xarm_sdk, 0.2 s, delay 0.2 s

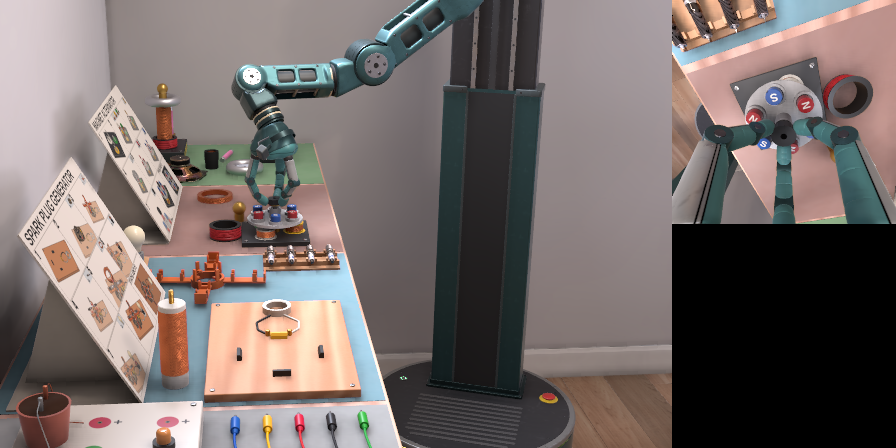R 411 -380 883, 0 0 -100, -42 -91 0, 25, tips 0 -22 151, 18 11 151, -16 9 151. Base. Camera 2236 277 1470, -91 -26 -31, -28 96 1
arm.set_servo_cartesian([410.6, -379.6, 883.5, -179.9, -0.1, -24.9])
arm.set_gripper_position(142)
arm.move_thumb(0.0, -21.7, 150.9)
arm.move_index(18.5, 10.7, 151.5)
arm.move_middle(-16.4, 9.4, 151.0)
base.move(0.0, 0.0, 0.0)

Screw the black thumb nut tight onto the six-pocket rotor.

arm.set_servo_cartesian([410.5, -380.2, 883.0, -180.3, -0.1, -42.0])
arm.set_gripper_position(49)
arm.move_thumb(0.0, -9.4, 145.9)
arm.move_index(-0.1, 0.3, 142.2)
arm.move_middle(-0.8, 0.1, 142.6)
